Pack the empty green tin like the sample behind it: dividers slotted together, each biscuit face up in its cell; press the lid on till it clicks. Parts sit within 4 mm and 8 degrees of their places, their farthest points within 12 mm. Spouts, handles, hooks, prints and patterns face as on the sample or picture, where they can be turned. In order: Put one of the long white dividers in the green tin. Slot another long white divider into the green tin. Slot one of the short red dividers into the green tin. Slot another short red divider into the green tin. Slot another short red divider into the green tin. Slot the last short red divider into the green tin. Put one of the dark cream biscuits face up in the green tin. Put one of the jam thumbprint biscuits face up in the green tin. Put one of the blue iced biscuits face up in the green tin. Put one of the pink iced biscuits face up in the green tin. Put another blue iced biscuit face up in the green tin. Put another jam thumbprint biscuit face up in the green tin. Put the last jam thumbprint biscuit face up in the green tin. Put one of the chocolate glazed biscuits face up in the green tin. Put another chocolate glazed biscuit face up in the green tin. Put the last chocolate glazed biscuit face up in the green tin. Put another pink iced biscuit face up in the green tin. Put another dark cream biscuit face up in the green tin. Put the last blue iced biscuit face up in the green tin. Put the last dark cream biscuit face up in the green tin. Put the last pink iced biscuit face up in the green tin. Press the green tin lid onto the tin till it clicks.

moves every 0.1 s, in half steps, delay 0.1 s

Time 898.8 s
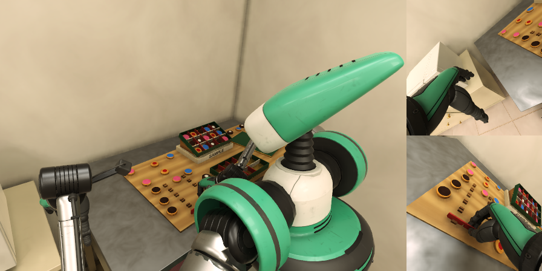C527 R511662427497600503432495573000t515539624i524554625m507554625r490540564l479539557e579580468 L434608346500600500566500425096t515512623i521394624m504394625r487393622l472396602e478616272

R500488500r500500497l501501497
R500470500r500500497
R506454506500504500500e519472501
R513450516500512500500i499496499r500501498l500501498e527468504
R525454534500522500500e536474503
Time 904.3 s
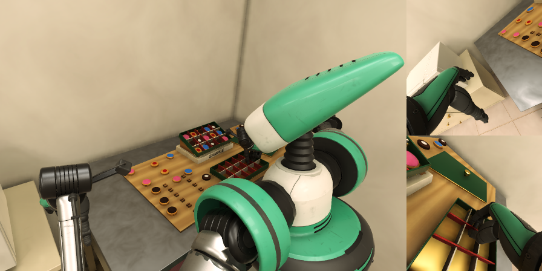C527 R570662506505600505572492569011t515533625i524559626m507560626r490541560l479540554e626585468 L434608346500600500566500425096t515512623i521394624m504394625r487393622l472396602e478616272

Rr500500503l500500503
R500488500r500500502
R500470500r500500502l500500502
R500456500r500500502
R500452500
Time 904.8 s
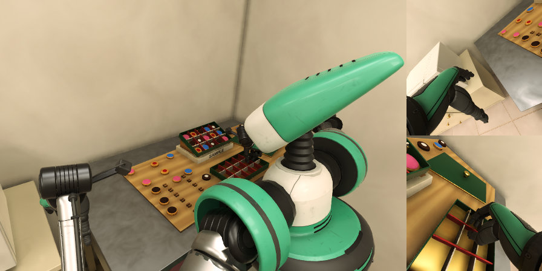C527 R570658506505600505572493569015t515532625i524562626m507562626r490541564l478540558e628584468 L434608346500600500566500425096t515512623i521394624m504394625r487393622l472396602e478616272

R500464500l501500501e507486496
R500482500r500499501
Rl500499501
Rl500499501
hold
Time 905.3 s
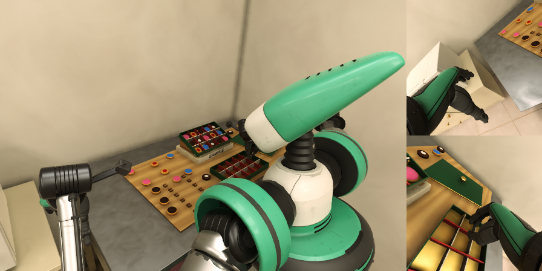C527 R570652506505600505572492569015t515532625i524562626m507562626r490540566l478539560e628582467 L434608346500600500566500425096t515512623i521394624m504394625r487393622l472396602e478616272

R500498500
Rt499496501i499506501m499496497
Rt499482503i498521503m498486485
Rt500468501i495533501m499482468
Rt501463497i496534497m500489460
Rt501473496i495522495m501496470
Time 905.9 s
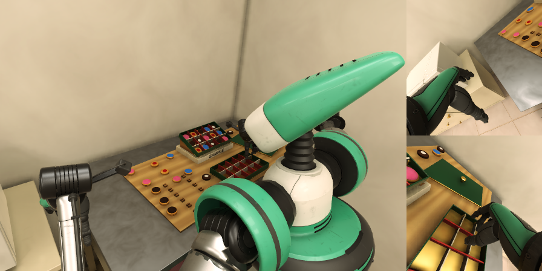C527 R570652506505600505572492569052t515502626i520595627m505543593r490540566l478539560e628582467 L434608346500600500566500425096t515512623i521394624m504394625r487393622l472396602e478616272

Ri495511497m501499485
Rm501499494
Rm500500495
hold
hold
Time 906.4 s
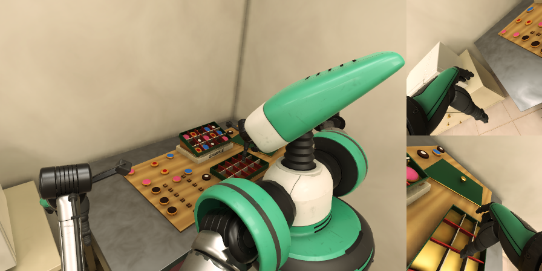C527 R570652506505600505572492569072t515488623i515606623m506543575r490540566l478539560e628582467 L434608346500600500566500425096t515512623i521394624m504394625r487393622l472396602e478616272

R495490496500494500500t500508501i500490502
R486480492500486500500t500514501i500484502
R469472480498474501500t500515501i500483501
R455472472498468501500t500513500i500487500
R445476466498462501500t500513500i500489500
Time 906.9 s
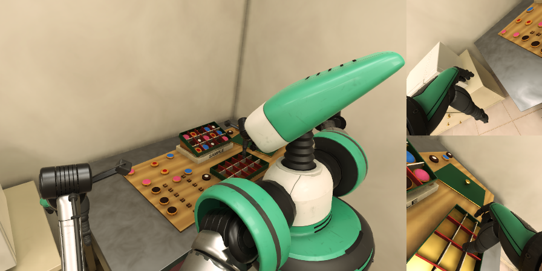C527 R565648503504600505561493579046t515504624i515586625m506543574r490540566l478539560e629581467 L434608346500600500566500425096t515512623i521394624m504394625r487393622l472396602e478616272

R440484465498462501500t500505500i500496500l500500499e482486505
R439494463498462501500t500508500i500493500m500500497r500500498l501500498e478486505
R439498463498462501500t500503500i500498500m501500500r500501500l501500500e476488506
R439502463498462501500t500503500m500500501r500500501e476492506
R439504463498462501500t500502500i500496500m500500501r500500501e474494507
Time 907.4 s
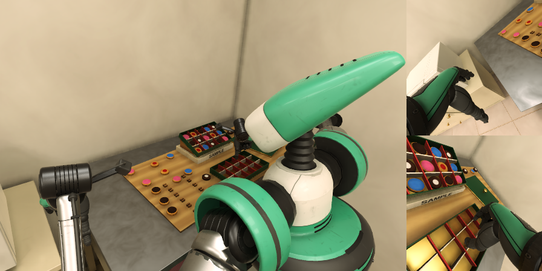C527 R549646494502600505532495595032t515514624i515579625m506543574r490540566l479539559e623578469 L434608346500600500566500425096t515512623i521394624m504394625r487393622l472396602e478616272

R439506463496462502500t500501500i499500500m500500501e469494506
R440510465496462502500i500501500e473494505
R440510465498462501500i500502500
R440514465498460501500
R440514465498460501500
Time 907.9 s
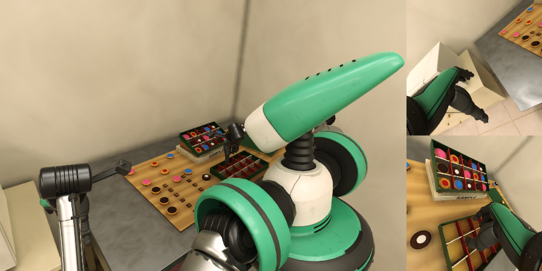C527 R533648485500600503499497600031t515515624i515579625m506543574r490540566l479539560e615577470 L434608346500600500566500425096t515512623i521394624m504394625r487393622l472396602e478616272

R440516465497462499500
R441518464497462499500e463498504
R441520466498462501500e465496503
R444526469498464501500
R450530470497466499500
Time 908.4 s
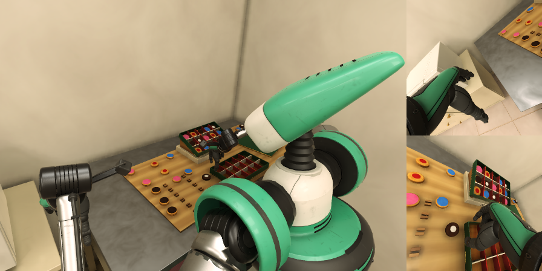C527 R519654476500600501466499594031t515515624i515579625m506543574r490540566l479539560e606577471 L434608346500600500566500425096t515512623i521394624m504394625r487393622l472396602e478616272

R463526477498472501500
R479522486498480501500
R492514493498490501500
hold
hold
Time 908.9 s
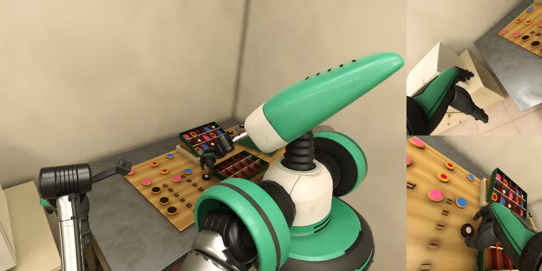C527 R513658473500600500453500588031t515515624i515579625m506543575r490540566l479539560e602579472 L434608346500600500566500425096t515512623i521394624m504394625r487393622l472396602e478616272

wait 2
R503512501
R504524503501498502500
R504532503
R501530502
R500520500
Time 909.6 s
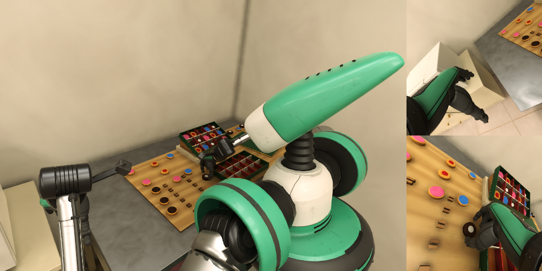C527 R513664473499600500452500588031t515515624i515579625m506543575r490540566l479539560e602582472 L434608346500600500566500425096t515512623i521394624m504394625r487393622l472396602e478616272

hold
R502502499
Rt500503500i500497500
Rt500508500i500492500
Rt500502500i500499500
Rt500508499i500495499m500500498r500500499l500500499
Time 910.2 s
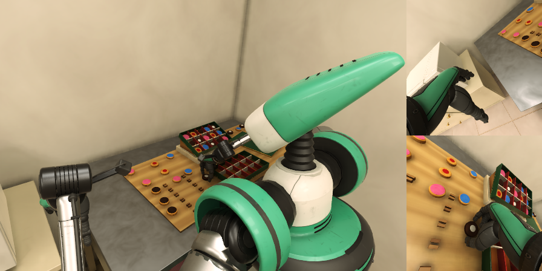C527 R513664473499600500452500588027t515517625i515574625m506543574r490540566l479539560e602582472 L434608346500600500566500425096t515512623i521394624m504394625r487393622l472396602e478616272

Rt501511499i501492499m500500497r500500497l500500497
Ri501492499m500500497l501500497
Rt501510499m500500497r500500497
Rt500511498i500494499m500500497r500500497l501500497
Rm500500497r500500497
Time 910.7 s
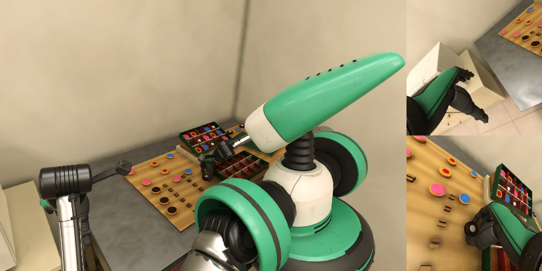C527 R514664473499600500452500588023t515519624i516571625m506543570r490540562l480539556e602582472 L434608346500600500566500425096t515512623i521394624m504394625r487393622l472396602e478616272

Rm500500497r500500497l500500498
R501492502i501493499m500500497r500500497l500500498
R501476502e501484497
R501454502t501509499m500500497r500501498l500501498e511472496
R504438500502496499500
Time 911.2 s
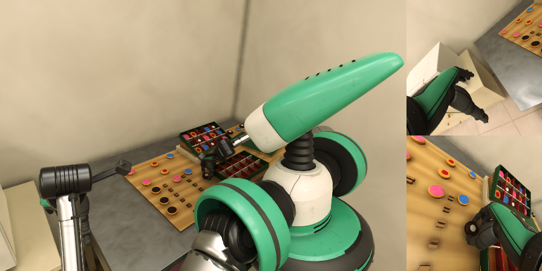C527 R514660473499600500452500588022t515521624i515572625m507544566r491540558l479539553e603580472 L434608346500600500566500425096t515512623i521394624m504394625r487393622l472396602e478616272

R524434507502490499500
R555442518499486498500m500501498r499501499l500501499
R582460530500482500500
R600484532500480500500
R604508532500480500500i501492498m500501500r500502499l500501499
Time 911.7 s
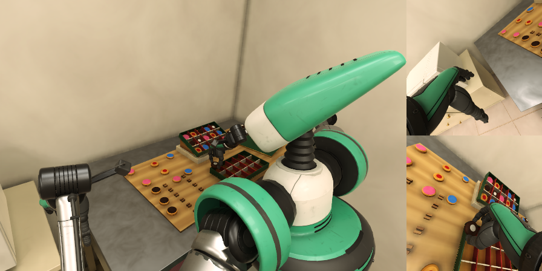C527 R525649477500600501443499582022t515521624i515572625m507544563r490541557l479541551e619577470 L434608346500600500566500424096t515512623i521394624m504394625r487393622l472396602e479616271

R600522532500480500500
R583530528500482500500
R559528520499488498500
R534520513499494498500
R515510506
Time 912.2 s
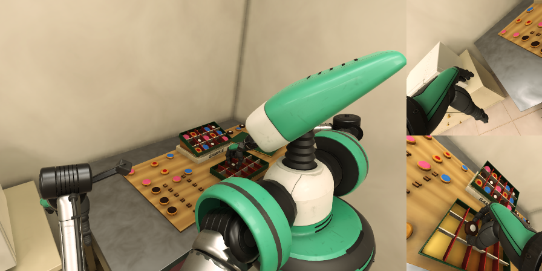C527 R546654484500600500431500573023t515521624i515572625m506545563r490543556l478542550e647588458 L434608346500600500566500425096t515512623i521394624m504394625r487393622l472396602e479616271

hold
hold
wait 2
R498502496
R496506493
R496508493
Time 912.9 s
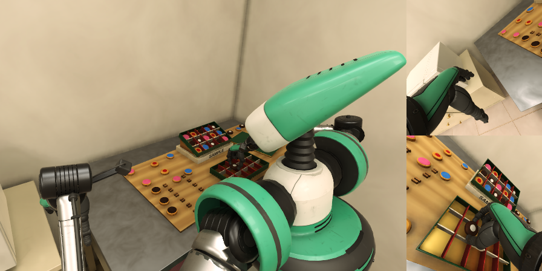C527 R547655483500600500431500573023t515521624i515572625m506545563r490543556l478542550e647588458 L434608346500600500566500425096t515512623i521394624m504394625r487393622l472396602e479616271

R498508496t501507499i501494499
R499506498t500502500i500498500
Rt500499500i500501500
Rt500499500i500501500
Rt500498500i500502500
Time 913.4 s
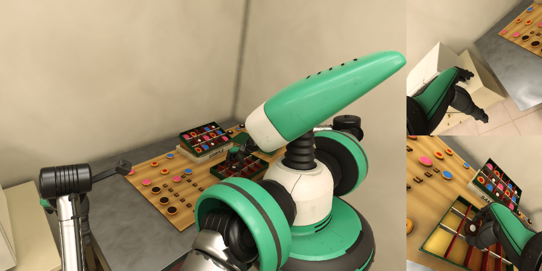C527 R546657483500600500431500573025t515520625i515573625m506545563r490543556l478542550e646588458 L434608346500600500566500425096t515512623i521394624m504394625r487393622l472396602e479616271

Rt500498500i500502500
Rt500497500i500502500
Rm500499504r500500503l501498502
Ri500501500m500498507r500499504l501498505
Ri500501500m500498507r500498507l500499504
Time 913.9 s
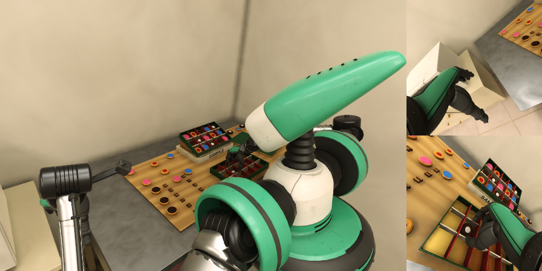C527 R546657483500600500431500573029t515516625i515576625m507544567r490542559l479540553e646588458 L434608346500600500566500425096t515512623i521394624m504394625r487393622l472396602e479616271

Rm500500506l500499503
Rm500500504r500501503l500500503
Rm500500503r500500502l500500503
Rr500500502l500500503
hold
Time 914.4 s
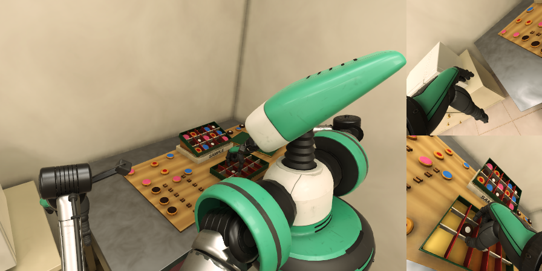C527 R546657483500600500431500573029t515516625i515576625m506543574r490541565l478539559e646588458 L434608346500600500566500425096t515512623i521394624m504394625r487393622l472396602e479616271

Rr500499501
R500492496t500499500i499502500r500499501l501500501
R497478490500506500500
R491468475500516500500i500502500
R482470455500528500500t500499500
R475476438500534500500
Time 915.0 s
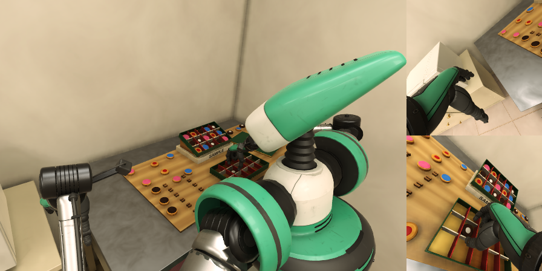C527 R545652478500600500439500579031t515515625i515579625m506543574r490540566l479539559e644587460 L434608346500600500566500425096t515512623i521394624m504394625r487393622l472396602e479616271

R472480431500538500500
R472486431500540500500
R471490429500540500500
R471498429500540500500e385468535
R471506429499540498500e375476529
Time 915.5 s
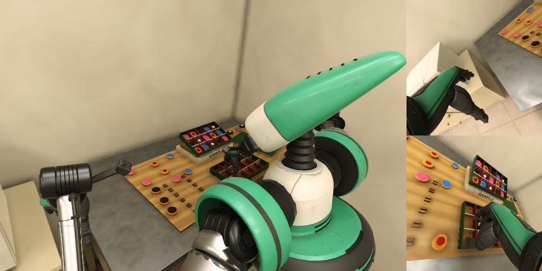C527 R538649462499600501466499594031t515515625i515579625m506543574r490540566l479539559e628582467 L434608346500600500566500425096t515512623i521394624m504394625r487393622l472396602e479616271

R475520436499540498500e376488520
R477538444497540499500e383510511
R483540461498534501500
R492540477498526501500
R498524492500516500500
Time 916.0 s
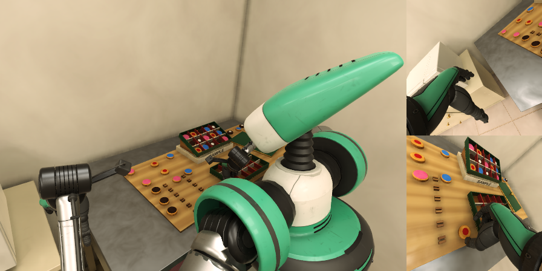C527 R533656449500600500499500600031t515515625i515579625m506543574r490540566l479539559e597582472 L434608346500600500566500425096t515512623i521394624m504394625r487393622l472396602e478616272

hold
hold
R500500500
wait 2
R503512501
R503526501
